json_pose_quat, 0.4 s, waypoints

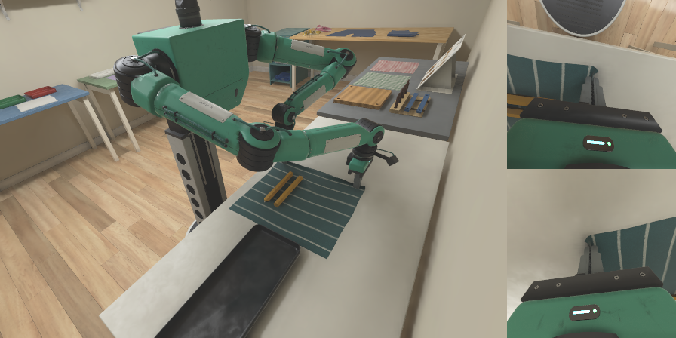R 624 125 13, 1 0 -100, 0 -100 0, 2. L 323 123 13, 0 0 -100, -2 100 0, 2. Base. Camera 785 -597 618, -53 60 -60, 79 61 -10
{"right": {"position": [0.624, 0.125, 0.013], "rotation": [0.002, 1.000, 0.000, 0.003], "gripper": 0.002}, "left": {"position": [0.323, 0.123, 0.013], "rotation": [0.001, -0.008, 1.000, -0.002], "gripper": 0.002}, "base": [0.000, 0.000, 0.000]}

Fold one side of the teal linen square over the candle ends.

{"right": {"position": [0.623, 0.118, 0.033], "rotation": [0.001, 1.000, 0.001, 0.002]}, "left": {"position": [0.322, 0.116, 0.028], "rotation": [0.002, -0.007, 1.000, -0.001], "gripper": 0.004}}
